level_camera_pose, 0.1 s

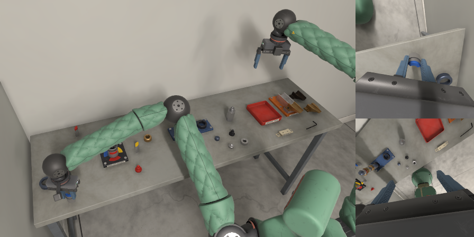R 456 621 1036, 0 100 0, 100 0 3, 110. L -387 1014 574, 1 100 0, -100 1 5, 31. Base. Camera 1078, 5 69 73, 100 -7 0
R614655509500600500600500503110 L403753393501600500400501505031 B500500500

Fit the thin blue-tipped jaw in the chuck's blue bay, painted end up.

L405742397501600501401501517021
